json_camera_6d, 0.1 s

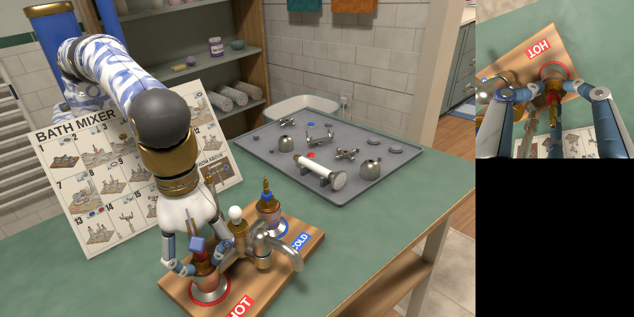R -63 163 507, 13 85 51, -97 1 24, 35, tips 0 -27 146, 23 10 146, -20 15 146. Base. Camera 498, -13 -84 -52
{"arm": {"position": [-0.063, 0.163, 0.507], "rotation": [-0.199, 0.530, -0.824, -0.971, 0.006, 0.238], "gripper": 0.035, "thumb": [0.000, -0.027, 0.146], "index": [0.023, 0.010, 0.146], "middle": [-0.020, 0.015, 0.146]}, "base": [0.000, 0.000, 0.000]}

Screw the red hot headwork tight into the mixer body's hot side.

{"arm": {"position": [-0.063, 0.163, 0.507], "rotation": [-0.200, 0.531, -0.823, -0.971, 0.006, 0.240], "gripper": 0.045, "thumb": [0.000, -0.031, 0.147], "index": [0.026, 0.015, 0.146], "middle": [-0.027, 0.016, 0.146]}, "base": [0.000, 0.000, 0.000]}
